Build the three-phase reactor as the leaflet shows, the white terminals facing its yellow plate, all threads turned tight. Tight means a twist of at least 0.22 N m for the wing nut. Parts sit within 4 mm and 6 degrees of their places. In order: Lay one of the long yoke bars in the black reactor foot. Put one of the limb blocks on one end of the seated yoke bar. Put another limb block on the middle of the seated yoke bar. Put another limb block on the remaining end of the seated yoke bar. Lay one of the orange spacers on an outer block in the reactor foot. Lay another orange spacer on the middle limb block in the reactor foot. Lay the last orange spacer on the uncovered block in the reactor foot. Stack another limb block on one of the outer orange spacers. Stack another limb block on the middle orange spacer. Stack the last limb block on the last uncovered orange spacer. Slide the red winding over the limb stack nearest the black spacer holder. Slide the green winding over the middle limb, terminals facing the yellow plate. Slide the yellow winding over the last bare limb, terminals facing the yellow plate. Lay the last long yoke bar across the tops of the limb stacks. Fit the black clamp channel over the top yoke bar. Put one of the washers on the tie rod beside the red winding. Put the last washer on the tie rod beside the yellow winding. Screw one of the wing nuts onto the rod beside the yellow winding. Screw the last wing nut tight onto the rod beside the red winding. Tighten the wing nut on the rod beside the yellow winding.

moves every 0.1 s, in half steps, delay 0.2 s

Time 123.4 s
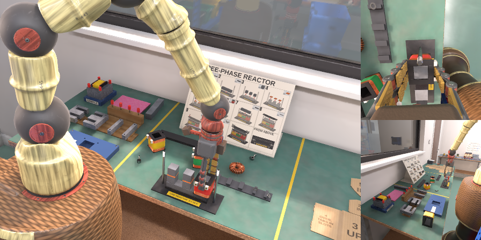C533 R533693456500600500458500409054e474538440

R497498500499500498512
hold
hold
hold
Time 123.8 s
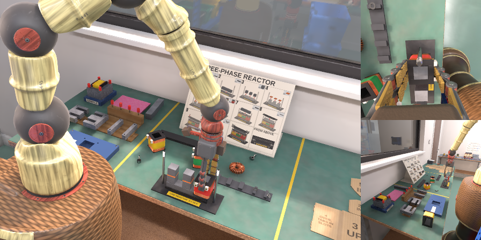C533 R533693456500600500458500409054e474538440

hold
R497496500
hold
hold
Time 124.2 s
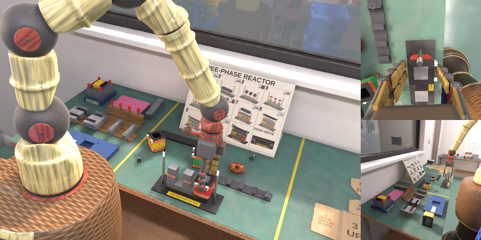C533 R533693456500600500458500409066e475539441

R497482500
R497466500500502500500
R499438506500518500500
R497426515500536500503
R498444550500558500503
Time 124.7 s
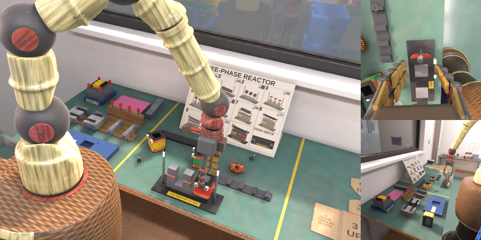C533 R533689457500600500457500410066e472537440

R497478584501574502500
R499506602501578502500
R501516604503574500505
R498520601503572500500
